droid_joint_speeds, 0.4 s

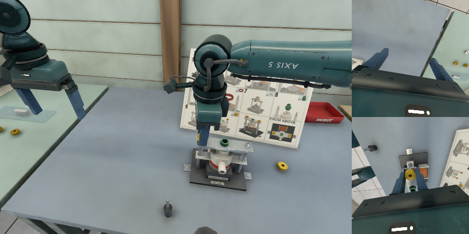R joints 104 16 -97 94 -77 86 -18, 433 -8 949, 0 0 -100, 100 9 0, 26. L joints 104 71 -85 108 101 -106 39, 402 348 1014, 0 0 -100, 0 100 0, 110. Torso joints 330. Base. Head 9 39. Camera 114 13 1269, 77 12 -63, 15 -99 0

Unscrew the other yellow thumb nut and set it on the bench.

[-0.13, 0.01, 0.15, 0.00, -0.11, 0.12, -2.08, 1.00, 0.00, 0.00, 0.00, 0.00, 0.00, 0.00, 0.00, 0.00, 0.000, 0.000, 0.000, 0.000, 0.00, 0.00]
